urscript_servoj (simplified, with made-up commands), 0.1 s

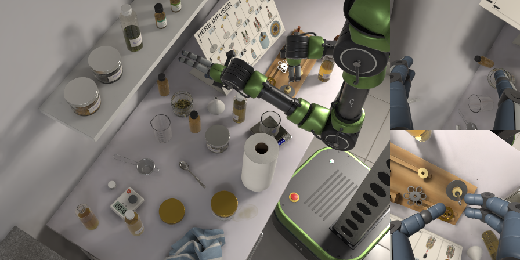R joints -46 2 92 -37 -97 -98, 380 9 120, -12 -4 -99, -74 67 6, 26, tips 0 -22 129, 12 21 131, -12 21 130. L joints 22 -10 122 21 -84 3, 549 335 305, 92 14 -36, -27 -43 -86, 126, tips 0 75 145, 12 -74 147, -12 -74 147. Torso joints 751. Base. Camera -200 951 1588, 39 -30 -87, -68 -74 -5
right: servoj([-0.8102, 0.0329, 1.6084, -0.6479, -1.6906, -1.7073])
right: rq_move(202)
right: set_thumb([0.000, -0.022, 0.129])
right: set_index([0.012, 0.021, 0.131])
right: set_middle([-0.012, 0.021, 0.130])
left: servoj([0.3814, -0.1817, 2.1219, 0.3695, -1.4623, 0.0610])
left: rq_move(0)
left: set_thumb([0.000, 0.075, 0.145])
left: set_index([0.012, -0.074, 0.147])
left: set_middle([-0.012, -0.074, 0.147])
set_torso([0.751])
set_base([0.000, 0.000, 0.0000])

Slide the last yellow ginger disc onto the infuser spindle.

right: servoj([-0.7625, 0.0262, 1.5978, -0.6564, -1.7572, -1.5658])
left: servoj([0.3808, -0.1811, 2.1214, 0.3688, -1.4628, 0.0620])
set_base([0.000, 0.000, -0.0001])
